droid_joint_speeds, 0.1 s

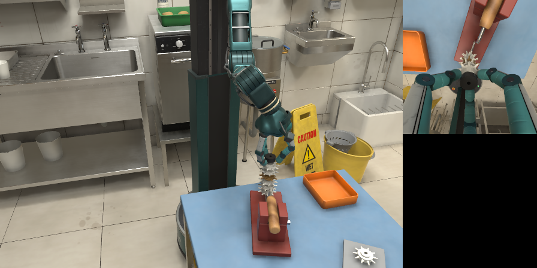R joints 24 39 70 39 -95 112, 594 -148 1032, -1 -1 -100, -61 -79 1, 34, tips 0 -26 152, 21 12 152, -22 13 152. Torso joints 830. Base. Camera 1274 -640 1591, -80 33 -50, 39 92 -2

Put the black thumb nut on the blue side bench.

[-0.19, -0.37, 0.68, -0.99, 0.81, 1.97, 0.76, 0.000, 0.000, 0.000, 0.000, 0.000, 0.000, 0.000, 0.000, 0.000, 0.000, 0.000, 0.000, 0.00]
